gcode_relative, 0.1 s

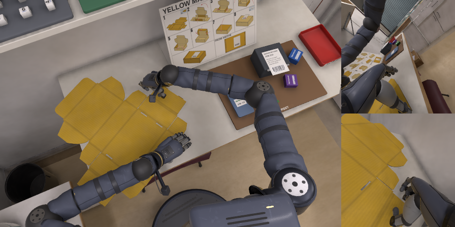R 636 -102 879, -13 -8 -99, 86 48 -15, 29, tips 16 16 107, 16 77 108, 6 43 74, -10 40 66, -21 39 60. L 365 -56 905, 16 -22 -96, -8 97 -24, 96, tips 15 12 123, 21 -106 124, 4 -106 125, -13 -107 122, -28 -104 102. Base. Camera 173 81 1945, 31 -18 -94, -49 -87 0

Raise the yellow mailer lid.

T1 G91 G1 X0.0 Y0.6 Z-5.5 A0.0 B0.0 C0.0 S29.1
T2 G91 G1 X0.5 Y0.2 Z-5.8
